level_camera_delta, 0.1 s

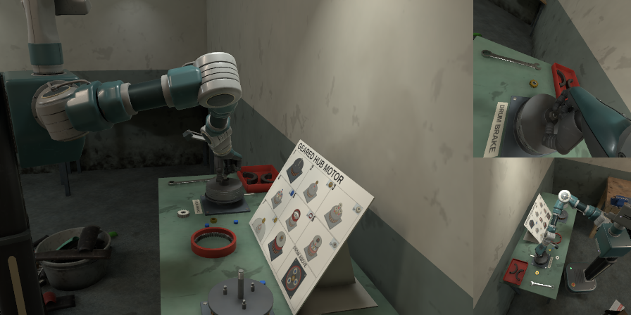R -39 494 1234, 0 100 -1, 32 1 95, 14, tips 18 26 107, 17 67 108, 6 43 74, -10 40 66, -21 39 60. Base. Camera 585, 0 32 95, 100 -1 0

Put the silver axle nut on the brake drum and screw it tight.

R502499502500478500501t500500499i500500500m500500500r500500500l500500500 B500500500
